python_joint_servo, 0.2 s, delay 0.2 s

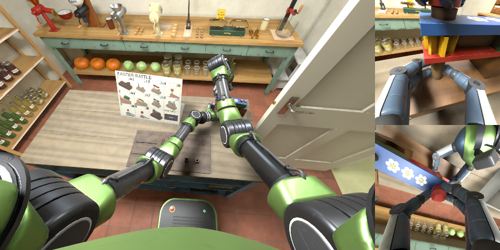R joints -11 47 59 -39 -94 -111, 742 -166 182, 0 0 -100, -41 91 0, 19, tips 0 -19 144, 12 15 145, -12 20 147. L joints -25 29 49 80 -41 13, 736 -161 77, 85 -40 -34, -43 -90 0, 19, tips 0 19 145, 12 -18 146, -12 -17 146. Torso joints 648. Base. Camera 105 3 820, 54 3 -84, 6 -100 0
right.servo_j([-0.186, 0.829, 1.038, -0.674, -1.648, -1.935])
right.gripper.move(0.019)
right.move_thumb(0.000, -0.019, 0.144)
right.move_index(0.012, 0.015, 0.145)
right.move_middle(-0.012, 0.020, 0.147)
left.servo_j([-0.434, 0.507, 0.864, 1.395, -0.717, 0.222])
left.gripper.move(0.019)
left.move_thumb(0.000, 0.019, 0.145)
left.move_index(0.012, -0.018, 0.146)
left.move_middle(-0.012, -0.017, 0.146)
torso.move(0.648)
base.move(0.000, 0.000, 0.000)

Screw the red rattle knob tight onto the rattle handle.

right.servo_j([-0.190, 0.853, 0.992, -0.699, -1.692, -1.852])
right.gripper.move(0.004)
right.move_thumb(0.000, -0.008, 0.140)
right.move_index(0.012, 0.010, 0.144)
right.move_middle(-0.012, 0.007, 0.142)
left.servo_j([-0.435, 0.506, 0.865, 1.395, -0.713, 0.221])
left.gripper.move(0.004)
left.move_thumb(0.000, 0.002, 0.138)
left.move_index(0.012, -0.001, 0.139)
left.move_middle(-0.012, -0.002, 0.140)
